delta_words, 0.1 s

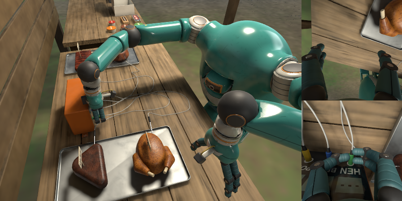R -226 603 525, -5 100 -1, 40 1 -92, 4, tips 0 -12 129, 12 9 130, -12 8 130. L 163 501 253, 0 100 0, -51 0 86, 126, tips 0 75 145, 12 -74 147, -12 -74 147. Base. Camera 641, -1 69 72, 100 1 0

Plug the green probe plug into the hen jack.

R down 1 away 1 tipaway 0 close 4t500513491i500490494m500488493 L left 2 down 1 near 1 tipaway 0 B500500500
